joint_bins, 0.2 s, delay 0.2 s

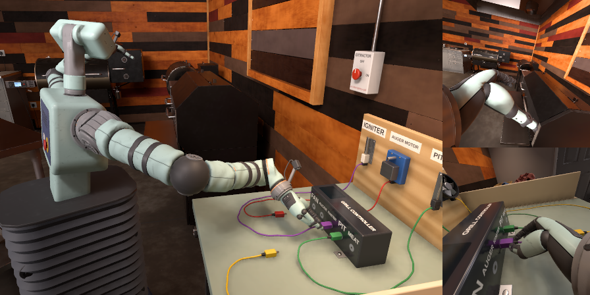R joints 40 79 -45 85 59 -108 -150, 500 -646 45, 61 -52 -59, -67 -74 -4, 0, tips 13 37 102, 12 58 106, 6 38 53. L joints -18 99 74 129 100 -127 171, 385 457 434, 86 6 -50, -4 -98 -18, 81, tips 13 10 103, 18 -89 104, 3 -89 105. Torso joints 219. Base. Camera -113 -1074 527, 53 77 -35, 83 -56 -1

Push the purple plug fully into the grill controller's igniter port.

122 135 129 137 131 127 133 0 128 128 128 128 128 128 128 128 128 128 127 129 128 129 127 128 255 128 128 128 128 128 128 128 128 128 128 128 128 128
